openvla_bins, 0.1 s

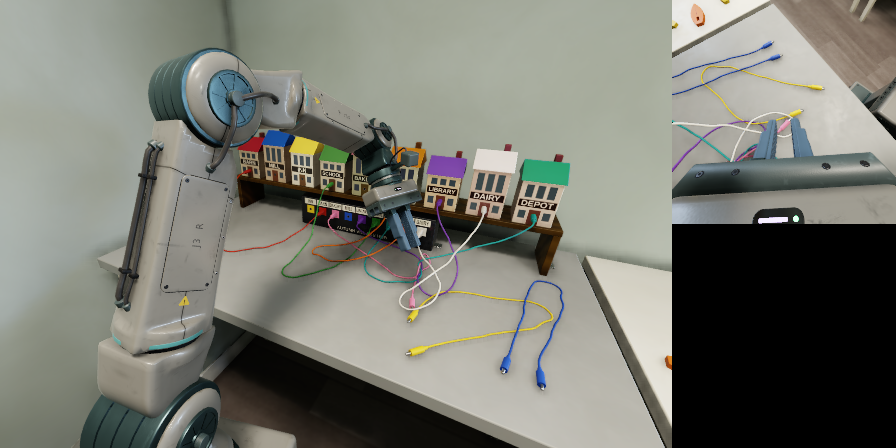R 145 37 596, 33 94 -9, -82 24 -52, 18. Base. Camera 430, 1 -90 -43

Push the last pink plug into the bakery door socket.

130 134 129 129 141 135 42 128 128 128
